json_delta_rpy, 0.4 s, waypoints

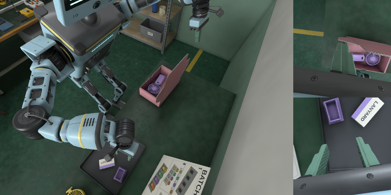R 588 -384 890, 3 -26 -96, -99 -15 1, 52. L 604 266 1109, 25 -3 -97, -9 -100 0, 0. Base. Camera 723 -425 1596, -26 44 -86, 84 55 2

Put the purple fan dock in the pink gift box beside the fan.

{"right": {"position": {"x": 26.4, "y": -65.6, "z": -36.2}, "rotation": {"roll": -2.4, "pitch": -0.7, "yaw": 0.7}}, "left": {"position": {"x": -0.3, "y": 0.3, "z": -0.3}}, "base": {"forward": 0.1, "left": 0.0, "turn_left": 0.0}}
